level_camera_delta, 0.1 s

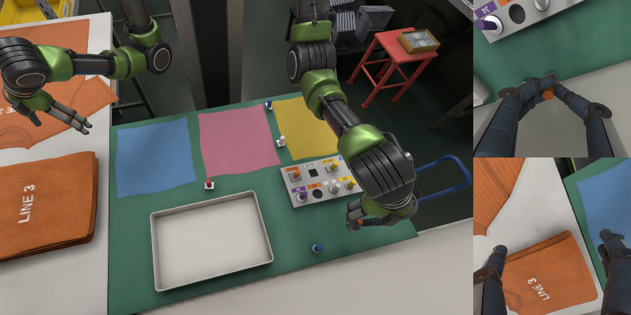R -503 559 395, 0 100 0, 99 0 -12, 126, tips 0 -75 146, 12 74 147, -12 74 147. L 302 578 125, -2 100 -9, 98 0 -22, 1, tips 0 9 144, 12 -5 145, -12 -12 146. Base. Camera 707, 0 89 46, 100 0 0

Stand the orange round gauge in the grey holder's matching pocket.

R500500500 L481498540501512501499t500489495i500507497m500513495 B500500500
